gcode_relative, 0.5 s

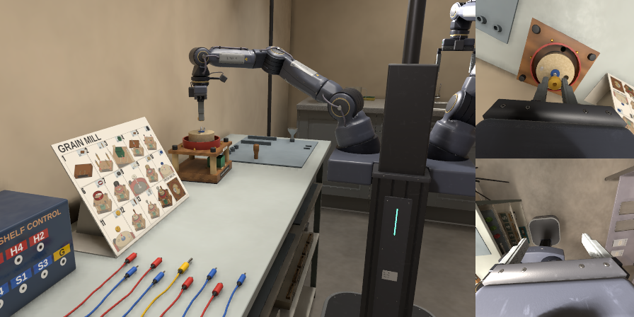R 402 -188 400, 0 0 -100, 0 -100 0, 110. L -102 721 229, 0 0 -100, -91 -42 0, 26. Base. Camera -1453 73 474, 90 33 -27, 35 -94 0

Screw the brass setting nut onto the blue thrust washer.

T1 G91 G1 X0.3 Y-0.4 Z-0.1
T2 G91 G1 X-1.3 Y-0.2 Z-7.4 A0.0 B0.0 C0.0 S13.5
